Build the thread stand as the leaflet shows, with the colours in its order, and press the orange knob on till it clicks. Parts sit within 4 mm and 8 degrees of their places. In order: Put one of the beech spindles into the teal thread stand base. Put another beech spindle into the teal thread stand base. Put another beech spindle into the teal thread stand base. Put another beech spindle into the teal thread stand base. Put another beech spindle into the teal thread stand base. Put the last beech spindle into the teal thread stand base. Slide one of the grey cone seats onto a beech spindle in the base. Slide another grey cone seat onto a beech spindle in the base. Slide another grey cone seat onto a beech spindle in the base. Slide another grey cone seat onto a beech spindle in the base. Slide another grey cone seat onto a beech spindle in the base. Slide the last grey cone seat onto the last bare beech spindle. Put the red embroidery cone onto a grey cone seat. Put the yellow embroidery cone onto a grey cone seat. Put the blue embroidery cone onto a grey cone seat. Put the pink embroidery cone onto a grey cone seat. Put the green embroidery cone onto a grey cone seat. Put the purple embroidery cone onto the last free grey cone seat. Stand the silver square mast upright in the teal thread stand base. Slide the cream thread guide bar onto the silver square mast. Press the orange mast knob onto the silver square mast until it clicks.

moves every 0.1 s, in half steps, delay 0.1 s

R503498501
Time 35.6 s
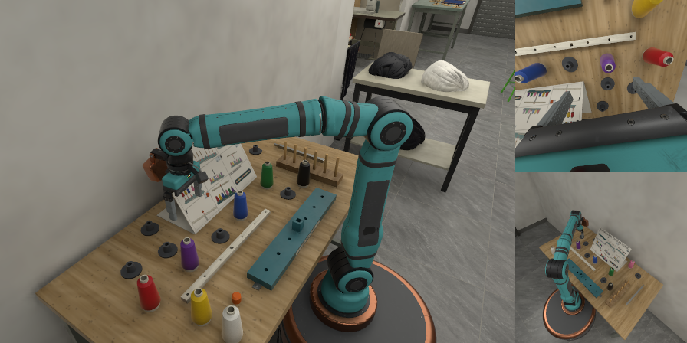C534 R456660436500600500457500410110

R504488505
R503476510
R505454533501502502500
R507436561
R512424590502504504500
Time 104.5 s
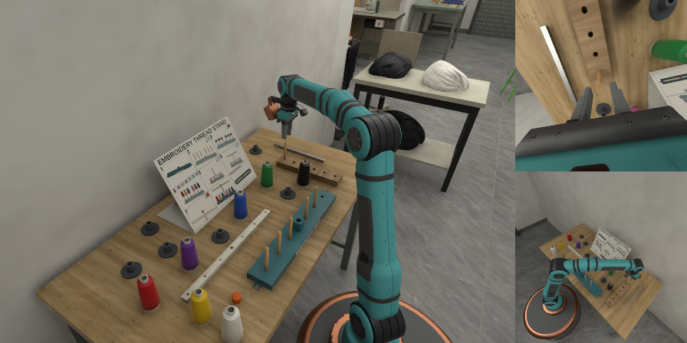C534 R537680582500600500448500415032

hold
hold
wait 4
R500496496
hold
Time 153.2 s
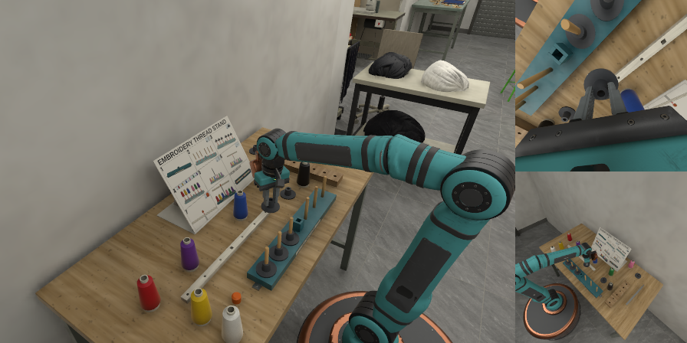C534 R521687476499600499412499452025

R619456524
R609466521
R595476518
R572494514
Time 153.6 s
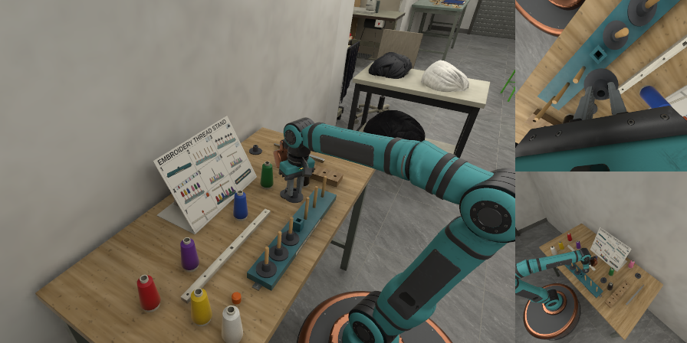C534 R539681480499600499412499452025

R550506509
R529514505
R512512502
R504508500
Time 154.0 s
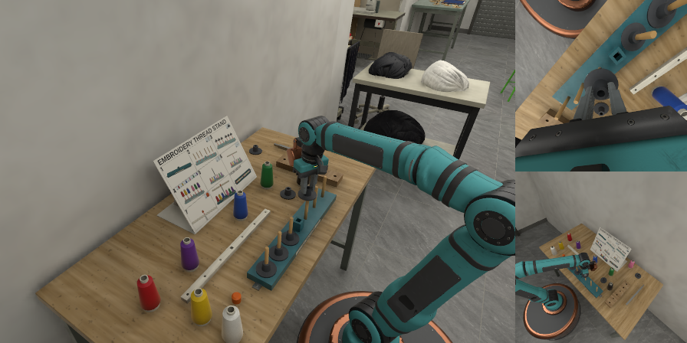C534 R551680483499600500412499452025

hold
hold
hold
hold
hold
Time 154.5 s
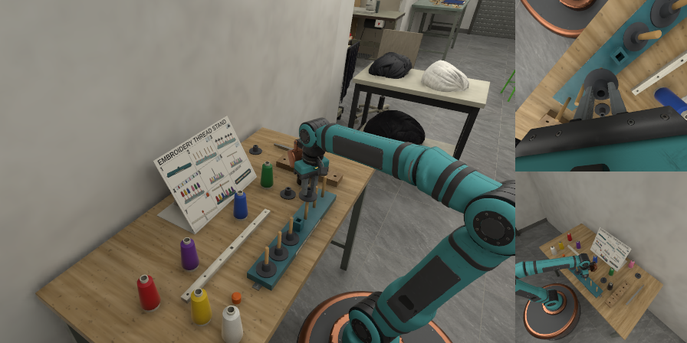C534 R551681483500600500412500452025

hold
R501498498
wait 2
R501500498
R503506499
R503510499
R503512499
R501510498
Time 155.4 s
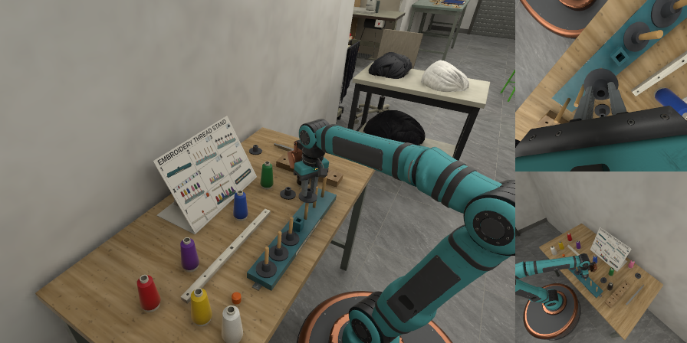C534 R551682483500600500412500452025

R501510498
R501508498
hold
hold
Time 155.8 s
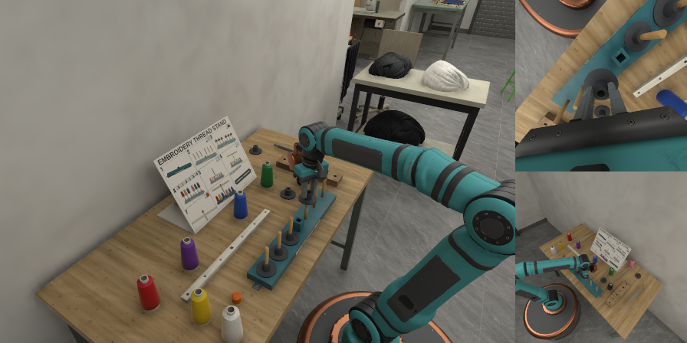C534 R551685482500600500412500452025

hold
hold
hold
R502516501
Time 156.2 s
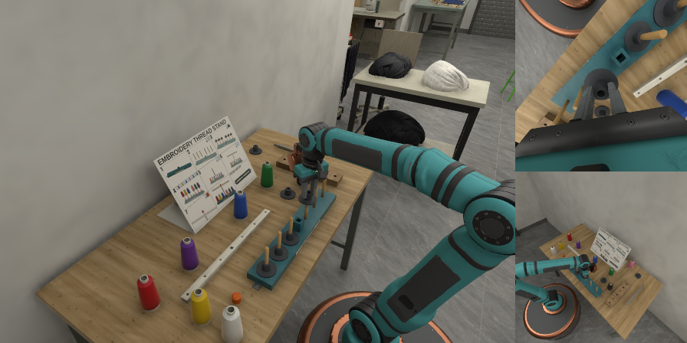C534 R551685482500600500412500452025

R502536501
R502568501
R501586498
R501590498
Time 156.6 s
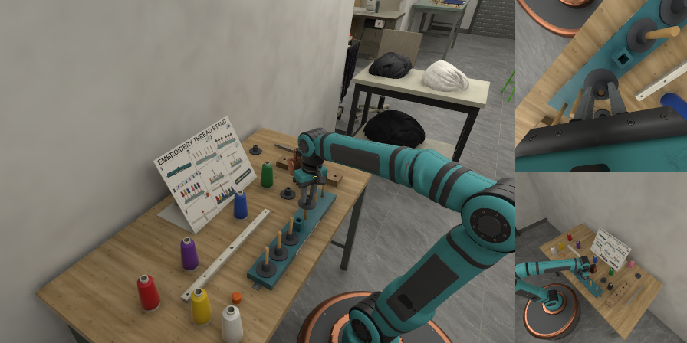C534 R551690483500600500412500452025

R501582498
R501560498
R501540498502500501517
R501520498
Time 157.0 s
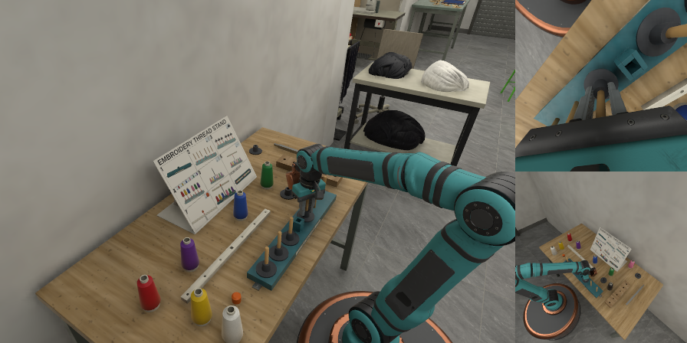C534 R551706483500600500412500452025

hold
R503500499
hold
hold
hold
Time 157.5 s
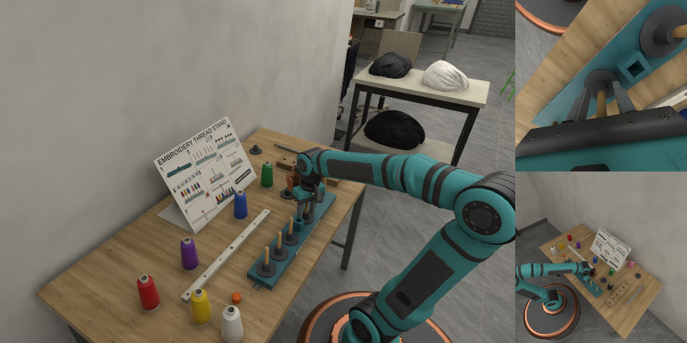C534 R551708483500600500412500452042

R501482498
R501464498
R501438498
R501420498
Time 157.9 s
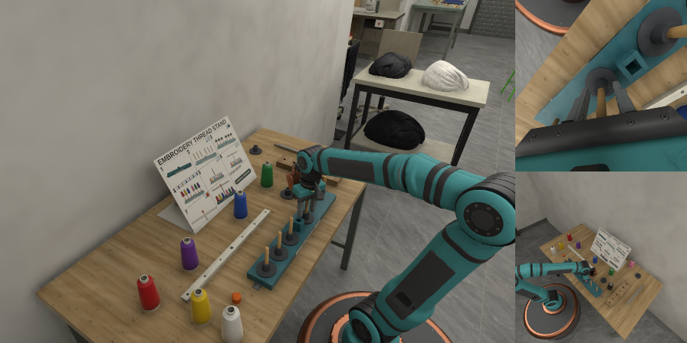C534 R551704483500600500412500452042

R500408500
R502408501
R500426509
R495448522498504499500
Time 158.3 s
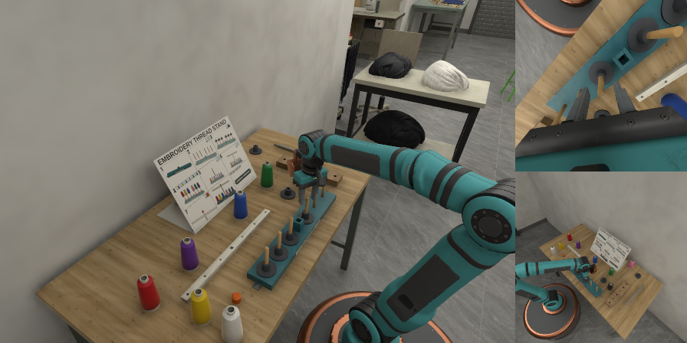C534 R551689483499600501412500452042

R483478552498508499500
R473504583498514499504
R466526608501518498500
R462542620501522498503
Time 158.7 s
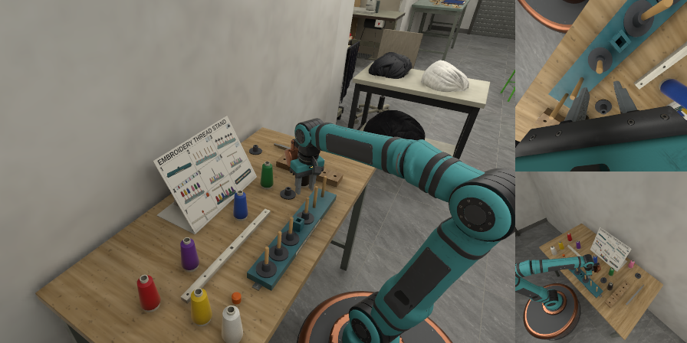C534 R548686492500600500410500456046

R463548622503522499500
R463552619502522501500
R467554607502520501500
R472554594502518501500
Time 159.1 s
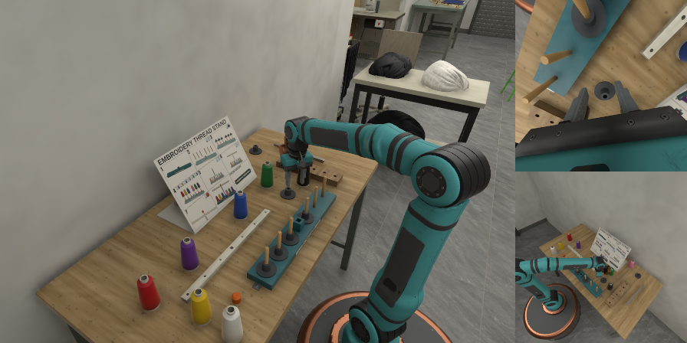C534 R541695513500600500405500468048

R479550567502512501500
R485542544502508501500
R494528521
R498518508
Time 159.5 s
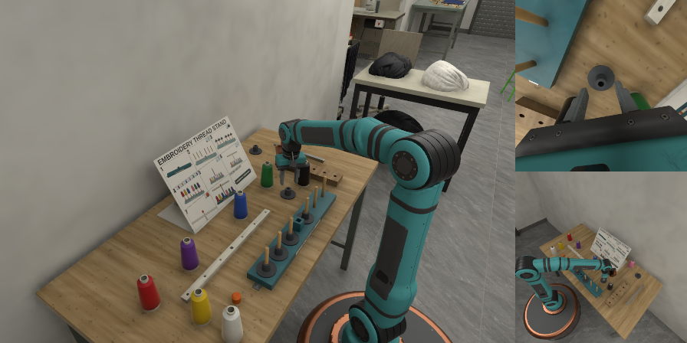C534 R538703525500600500403500476048

hold
hold
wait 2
R502508499
R502520499
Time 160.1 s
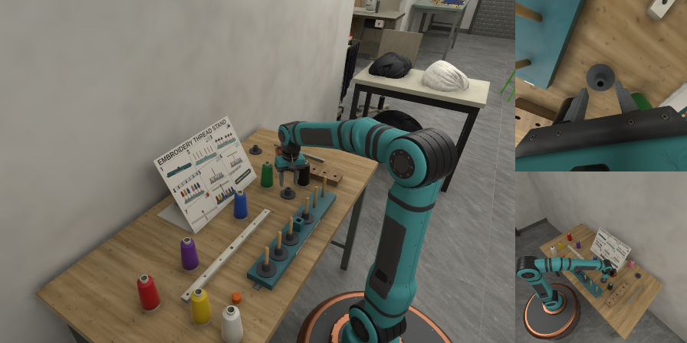C534 R537705526500600500403500476048

R502536499500502500500
R502542499
R502538499
R502528499
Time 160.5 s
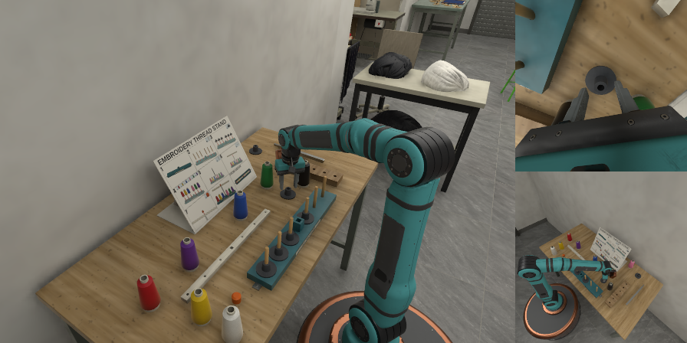C534 R538710526500600500403500476048

hold
R500504498
hold
R500498498500500502460
